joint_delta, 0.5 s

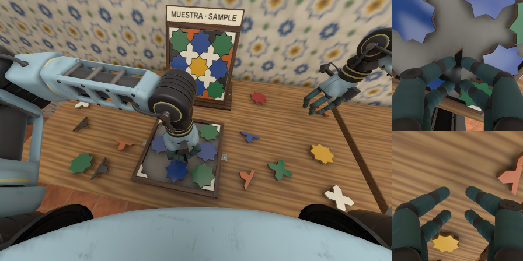R joints 104 77 -99 91 -86 95 -85, 460 -447 67, 0 1 -100, 16 -99 -1, 19, tips 19 -18 131, 19 18 131, -19 18 131, -19 -17 131. L joints 100 28 -88 130 -79 90 29, 285 37 67, 0 1 -100, 28 -96 -1, 5, tips 19 11 130, 19 -10 131, -19 -11 131, -19 10 131. Torso joints 573. Base. Head 0 57. Camera 123 -2 439, 54 0 -84, 0 -100 0

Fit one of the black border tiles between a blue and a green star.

R496414431224515446264501t500499500i500500500m500500500r500500500 L483276499368477485326495t500493497i500512495m500513495r500488495 T499 B500500500 E499500
